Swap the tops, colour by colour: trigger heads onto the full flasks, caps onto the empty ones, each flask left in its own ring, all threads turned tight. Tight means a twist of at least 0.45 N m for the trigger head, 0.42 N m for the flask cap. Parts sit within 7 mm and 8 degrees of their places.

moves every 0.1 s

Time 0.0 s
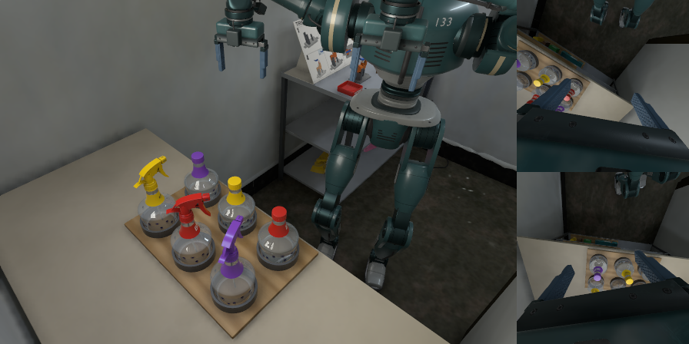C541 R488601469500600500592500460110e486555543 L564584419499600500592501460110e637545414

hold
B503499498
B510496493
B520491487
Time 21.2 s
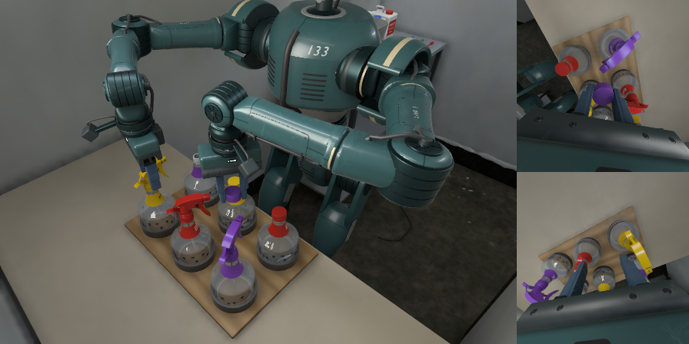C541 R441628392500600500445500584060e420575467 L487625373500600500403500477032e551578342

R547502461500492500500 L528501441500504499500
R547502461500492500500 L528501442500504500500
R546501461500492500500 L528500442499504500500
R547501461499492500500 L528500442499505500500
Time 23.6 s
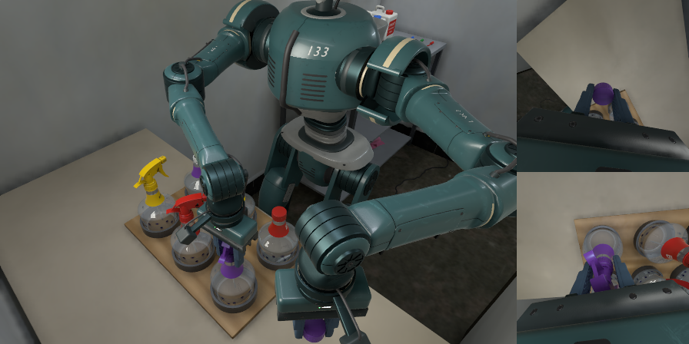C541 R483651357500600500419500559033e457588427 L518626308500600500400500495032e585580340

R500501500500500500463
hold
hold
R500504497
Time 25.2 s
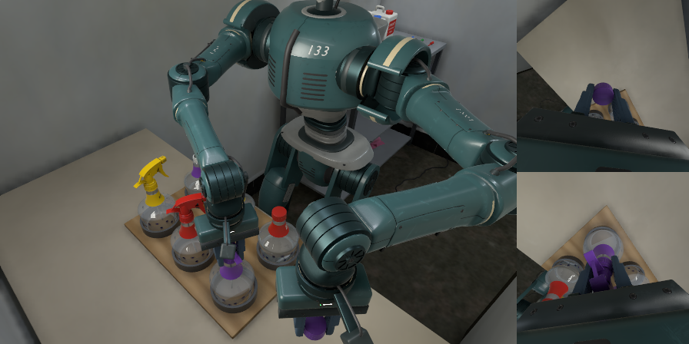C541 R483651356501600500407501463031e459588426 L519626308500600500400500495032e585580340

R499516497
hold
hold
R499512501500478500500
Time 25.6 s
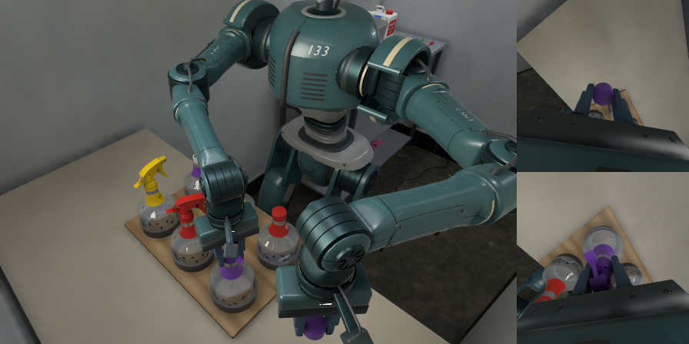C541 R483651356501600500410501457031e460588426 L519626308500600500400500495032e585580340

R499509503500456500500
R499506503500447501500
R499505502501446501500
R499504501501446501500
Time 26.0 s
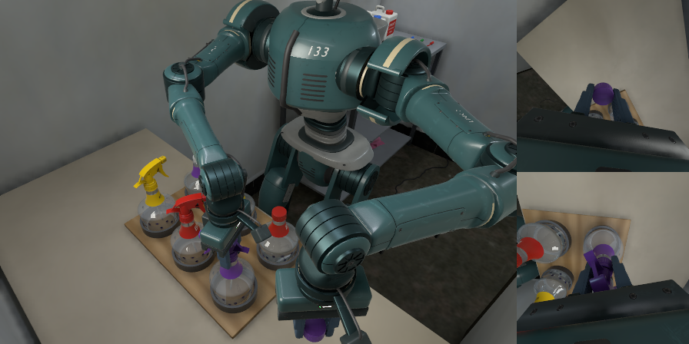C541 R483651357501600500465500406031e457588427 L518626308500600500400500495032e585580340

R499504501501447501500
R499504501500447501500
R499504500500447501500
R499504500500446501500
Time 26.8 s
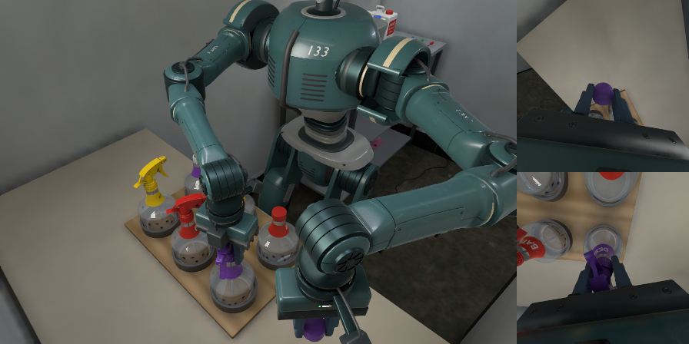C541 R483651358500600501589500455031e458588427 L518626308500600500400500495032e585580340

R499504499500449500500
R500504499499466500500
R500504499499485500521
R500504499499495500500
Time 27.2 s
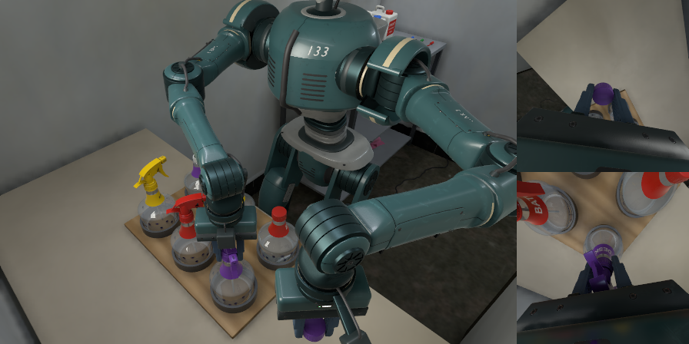C541 R483651358500600500600500505036e457588427 L518626308500600500400500495032e585580340

hold
hold
hold
hold
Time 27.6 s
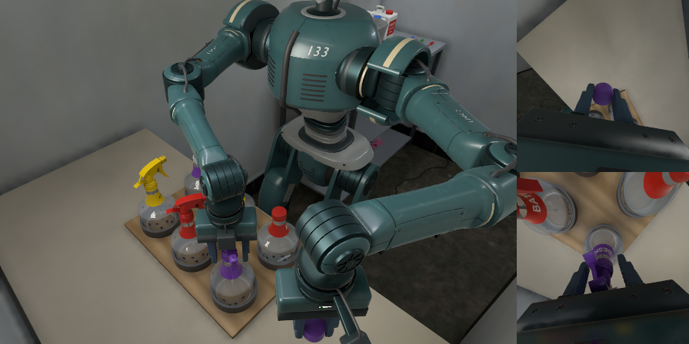C541 R483652358500600500600500506052e457588427 L518626308500600500400500495032e585580340

R500496500
R500475500
R501452500500504500500
R501445500500524500500
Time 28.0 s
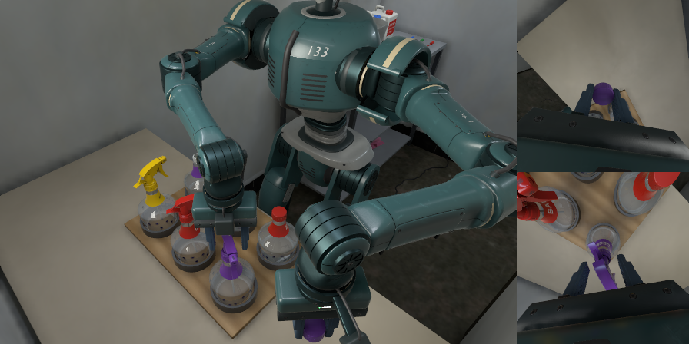C541 R483638357500600499600500499052e456582428 L518626308500600500400500495032e585580340

R500453501500545500500
R500472500500556500500
R500491500500558500500
R501500500500558500500
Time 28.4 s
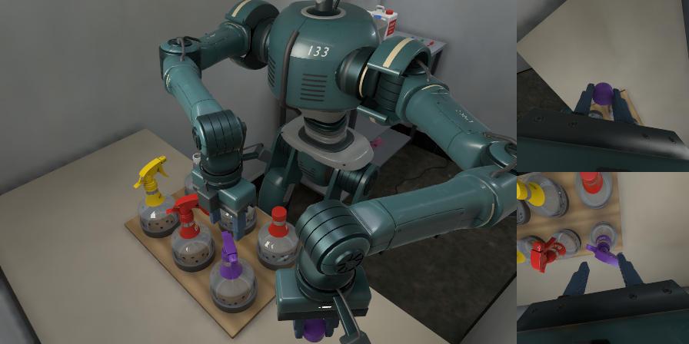C541 R483628358500600500568500426052e457575428 L518626308500600500400500495032e585580340

R500501500500558500500
R500500500499559500500
R500500500499559500500
R500501500500558500500
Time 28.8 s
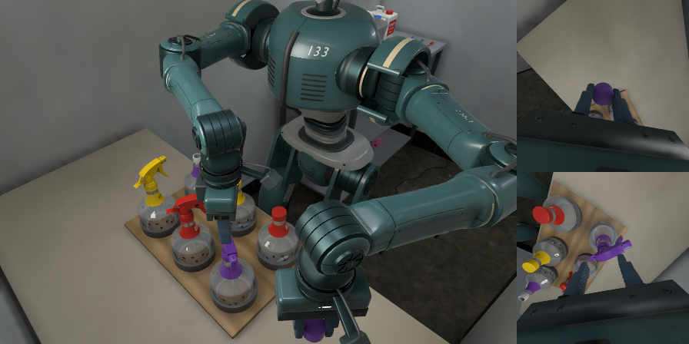C541 R483628357500600500487500401052e457574428 L518626308500600500400500495032e585580340

R500501500500558500500
R500500500500558501500
R500500500499558501500
R500500500499558500500
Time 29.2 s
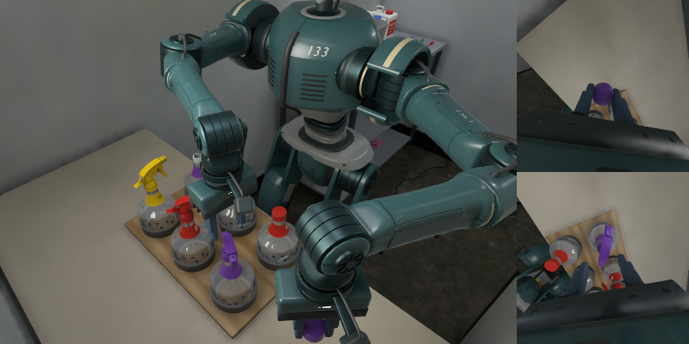C541 R483628357500600500416500446052e458573428 L518626308500600500400500495032e585580340

R500500500499559500500
R500500500500559500500
R500500500500558500500
R500500500499558500500
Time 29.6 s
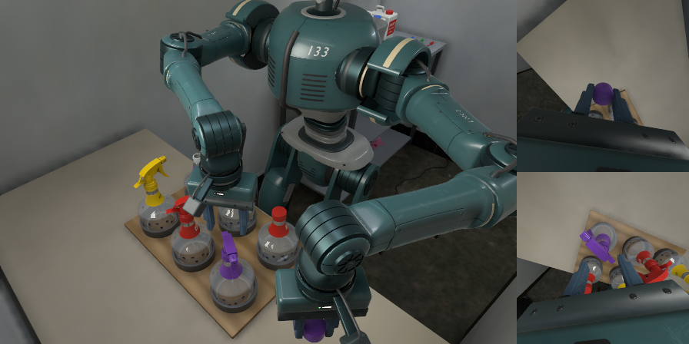C541 R483628357500600500404500529052e458572428 L518626308500600500400500495032e585580340

R500500500499559500500
R500500500500559500500
R500500500500558500500
R501500500500558501500e503493500
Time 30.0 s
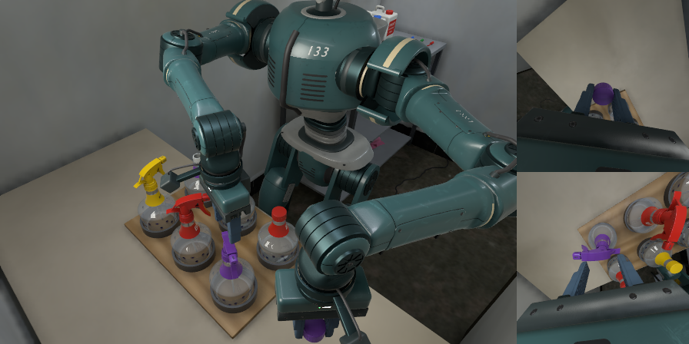C541 R483628357500600500461500592052e458571428 L518626308500600500400500495032e585580340

R500500500500558501500
R500500500499558500500
R500503500499559500500
R499519500500559500500
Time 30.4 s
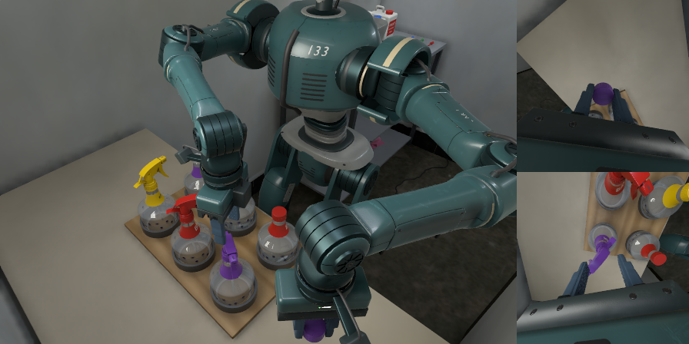C541 R483629357500600500546500589052e458569428 L518626308500600500400500495032e585580340

R500537499500554500500
R500544499500534500500
R500540500
R500528500499502500500
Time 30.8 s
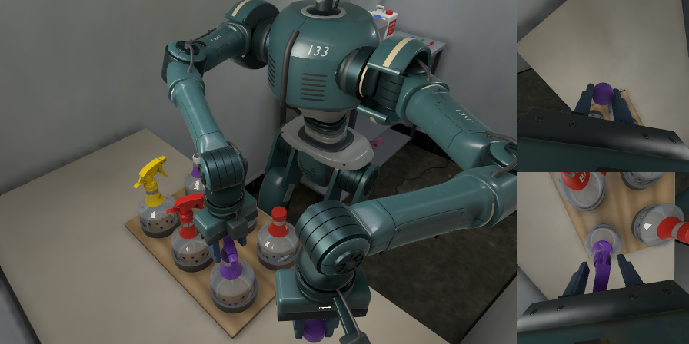C541 R483647357500600500577500563052e459576427 L518626308500600500400500495032e585580340

R500516500499500500460
R500507500500500500460
R500502500500499500460
R500500500500499500460
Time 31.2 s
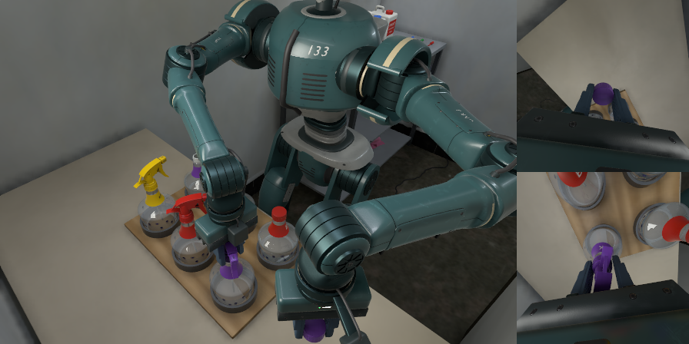C541 R483650357500600500577500564033e459579427 L518626308500600500400500495032e585580340

R500500500500500500465
hold
R500500500500499500500
R500502500500491500500
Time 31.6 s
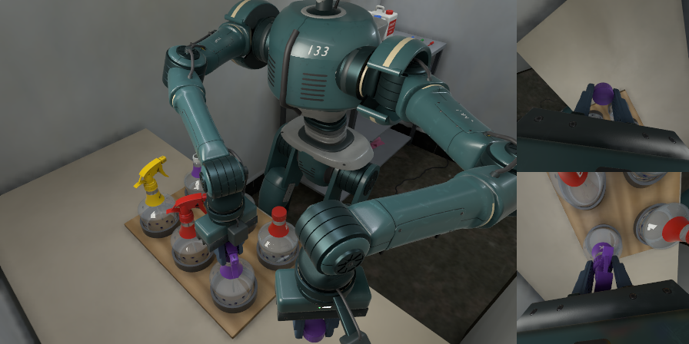C541 R483650357500600500577500564032e459579427 L518626308500600500400500495032e585580340

R500504500500481500500
R500504500501464500500
R500504500501449500500
R500504501500442500500
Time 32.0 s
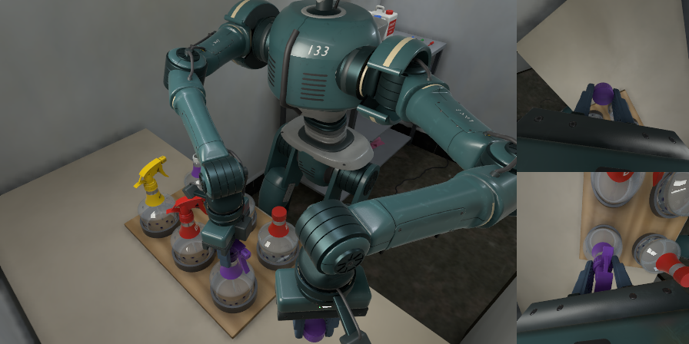C541 R483650357500600500527500596032e459580427 L518626308500600500400500495032e585580340

R500504501500440500500
R500504501501440500500
R500504500501440500500
R500504501501440500500
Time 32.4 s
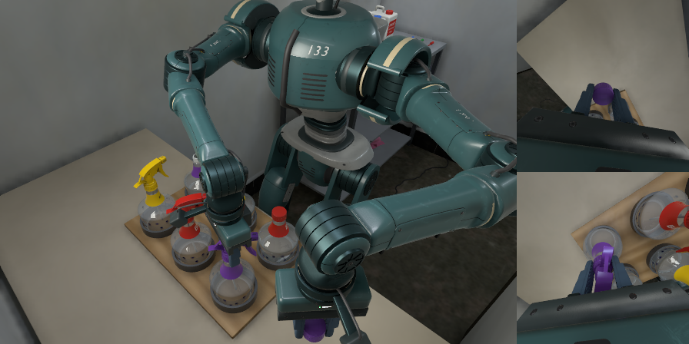C541 R483650357500600500452500588032e458581427 L518626308500600500400500495032e585580340

R500504501501440500500
R500504501501440500500
R500504501501440500500
R500504501501440500500
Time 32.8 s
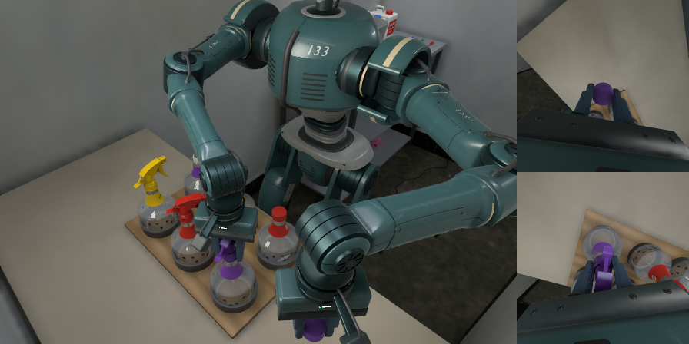C541 R483649357500600499402500519032e458582427 L518626308500600500400500495032e585580340

R500504501501440500500
R500504501501440500500
R500504501501440500500
R500504501502440500500
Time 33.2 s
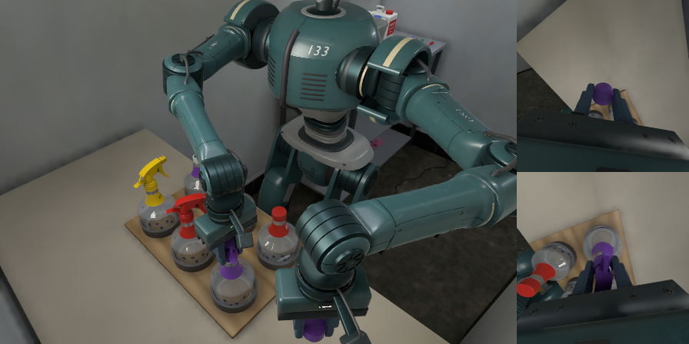C541 R483649357500600499431500428032e457583427 L518626308500600500400500495032e585580340

R500504501502440501500
R500504501501440501500
R500504501501440500500
R499504501502440500500
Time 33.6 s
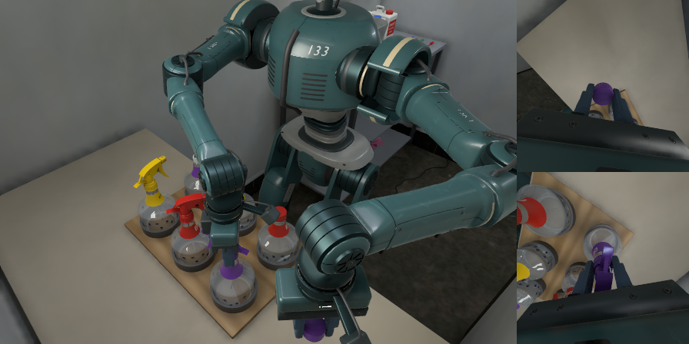C541 R483649357501600499500499400032e457584427 L518626308500600500400500495032e585580340

R500504501501442501500
R500504501501452501500
R500503501501465500500
R500495501501481500500
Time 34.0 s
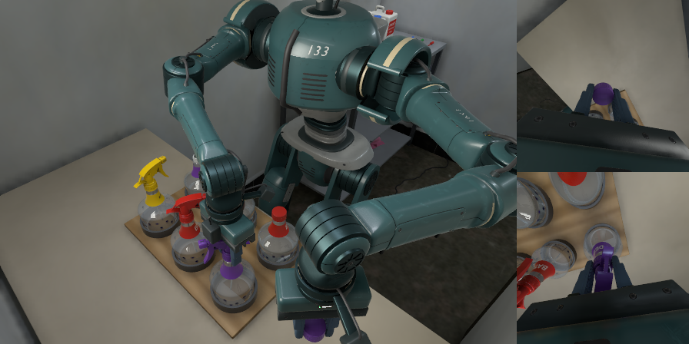C541 R483649357500600500567500426032e457584427 L518626308500600500400500495032e585580340

R500485501
R500473500
R500469501
R500479501
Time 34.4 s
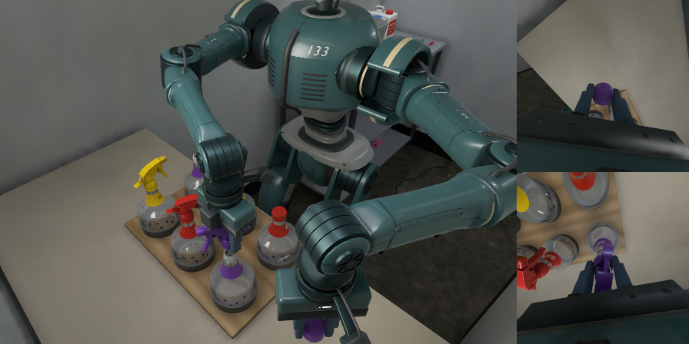C541 R483638358500600500569500428032e457579428 L518626308500600500400500495032e585580340

R500492500
hold
hold
R500487500500501500500
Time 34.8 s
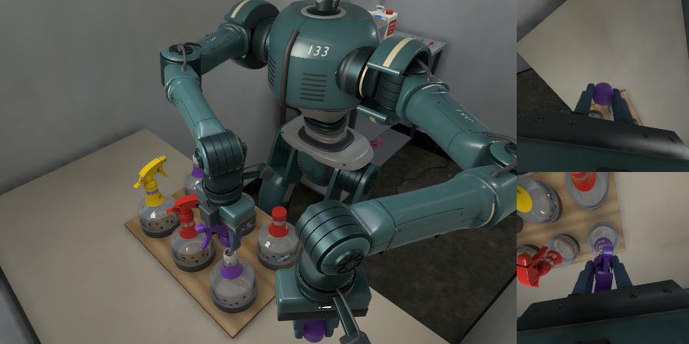C541 R483637358500600500569500427032e457578428 L518626308500600500400500495032e585580340

R500472500500503500500
R500458500500505500500
R501450501500506500500
R501442501500506500500
